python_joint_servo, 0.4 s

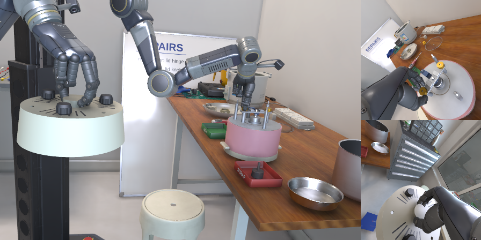R joints 69 42 -54 127 46 -103 12, 409 -268 306, 0 0 -100, 99 15 0, 32, tips 14 24 124, 23 70 125, 6 71 125, -10 43 56, -22 42 51. L joints 6 37 20 79 -52 -107 73, 450 456 187, 0 0 -100, 41 -91 0, 22, tips 15 -28 124, 23 -65 125, 6 -65 125, -10 -41 65, -22 -39 59. Torso joints 638. Base. Camera 927 -674 460, -53 80 -28, 81 58 9
right.servo_j([1.201, 0.740, -0.943, 2.211, 0.805, -1.805, 0.205])
right.gripper.move(0.032)
right.move_thumb(0.014, 0.024, 0.124)
right.move_index(0.023, 0.070, 0.125)
right.move_middle(0.006, 0.071, 0.125)
right.move_ring(-0.010, 0.043, 0.056)
right.move_little(-0.022, 0.042, 0.051)
left.servo_j([0.098, 0.642, 0.357, 1.384, -0.905, -1.861, 1.275])
left.gripper.move(0.022)
left.move_thumb(0.015, -0.028, 0.124)
left.move_index(0.023, -0.065, 0.125)
left.move_middle(0.006, -0.065, 0.125)
left.move_ring(-0.010, -0.041, 0.065)
left.move_little(-0.022, -0.039, 0.059)
torso.move(0.638)
base.move(0.000, 0.000, 0.000)

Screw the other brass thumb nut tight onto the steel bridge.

right.servo_j([1.200, 0.742, -0.942, 2.211, 0.806, -1.806, 0.207])
right.gripper.move(0.017)
right.move_thumb(0.016, 0.051, 0.115)
right.move_index(0.022, 0.055, 0.121)
right.move_middle(0.006, 0.058, 0.121)
right.move_little(-0.021, 0.041, 0.052)
left.servo_j([0.098, 0.648, 0.358, 1.372, -0.910, -1.865, 1.289])
left.gripper.move(0.013)
left.move_thumb(0.015, -0.033, 0.124)
left.move_index(0.023, -0.061, 0.125)
left.move_middle(0.006, -0.061, 0.125)
left.move_ring(-0.010, -0.040, 0.066)
